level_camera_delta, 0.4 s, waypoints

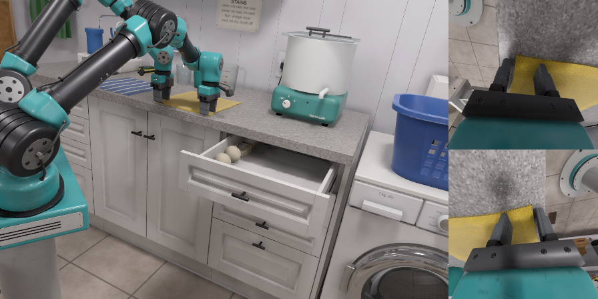R -27 397 1330, 0 100 -1, -47 -1 -88, 46. L -234 393 1441, -1 100 0, 47 1 88, 45. Camera 1325, 4 39 92, 99 -10 0

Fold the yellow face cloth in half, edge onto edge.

R500507500 L500507500
